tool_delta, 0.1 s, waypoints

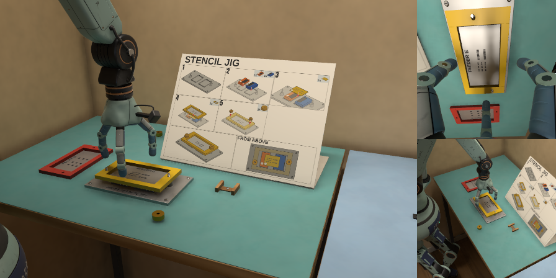R -203 387 843, 0 100 0, -84 0 -54, 116, tips 0 -65 147, 59 33 147, -57 32 147. Base. Camera 457, -1 38 93, 100 2 0

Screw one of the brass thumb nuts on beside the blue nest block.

R524500496500500506493t500501500i497499500m502499500 B500500500
